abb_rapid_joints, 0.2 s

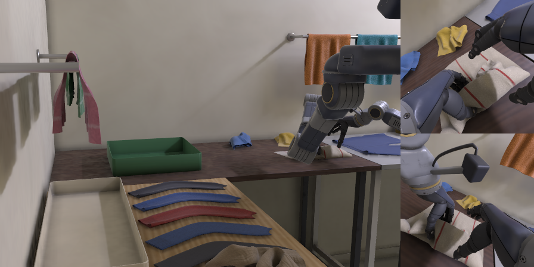R joints 42 37 -68 103 24 -55 37, 563 -61 81, 27 38 -88, 94 9 32, 95, tips 15 -8 124, 21 102 125, 3 102 126, -12 102 122, -28 101 104. L joints 1 46 -32 74 21 -88 31, 566 15 27, -24 -15 -96, -97 9 23, 54, tips 15 -13 125, 21 -83 126, 4 -81 126, -12 -77 122, -28 -78 109. Torso joints 475. Base. Camera -1116 980 468, 95 -25 -19, -26 -97 0
T_ROB_R: MoveAbsJ [41.8,36.6,-67.8,102.7,23.5,-55.3,37.3], vmax, fine, tool0;
T_ROB_R: g_MoveTo 95.4;
T_ROB_R: Set_thumb [14.7,-8.4,124.1];
T_ROB_R: Set_index [20.8,102.0,125.2];
T_ROB_R: Set_middle [3.5,102.1,125.6];
T_ROB_R: Set_ring [-12.4,102.2,121.6];
T_ROB_R: Set_little [-27.7,100.5,104.4];
T_ROB_L: MoveAbsJ [0.9,46.1,-32.3,74.2,20.6,-88.5,31.4], vmax, fine, tool0;
T_ROB_L: g_MoveTo 53.6;
T_ROB_L: Set_thumb [15.1,-13.1,124.6];
T_ROB_L: Set_index [21.4,-82.7,125.9];
T_ROB_L: Set_middle [3.9,-80.7,125.5];
T_ROB_L: Set_ring [-12.4,-77.4,121.6];
T_ROB_L: Set_little [-27.9,-78.3,109.1];
Set_torso [474.8];
Set_base [0.0,0.0,0.0];

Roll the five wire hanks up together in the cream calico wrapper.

T_ROB_R: MoveAbsJ [41.0,34.2,-67.9,103.8,18.5,-55.7,40.2], vmax, fine, tool0;
T_ROB_R: g_MoveTo 95.2;
T_ROB_R: Set_thumb [14.7,-8.6,124.5];
T_ROB_R: Set_index [20.8,102.2,125.2];
T_ROB_R: Set_middle [3.6,102.3,125.6];
T_ROB_R: Set_ring [-12.3,102.0,121.5];
T_ROB_R: Set_little [-27.9,101.7,103.7];
T_ROB_L: MoveAbsJ [0.9,46.1,-32.3,74.2,20.6,-88.4,31.5], vmax, fine, tool0;
T_ROB_L: g_MoveTo 50.8;
T_ROB_L: Set_thumb [15.0,-14.9,124.5];
T_ROB_L: Set_index [21.4,-82.3,125.9];
T_ROB_L: Set_middle [3.9,-79.2,125.4];
T_ROB_L: Set_ring [-12.3,-76.3,121.6];
T_ROB_L: Set_little [-27.8,-78.8,109.1];
Set_base [0.1,0.1,0.0];
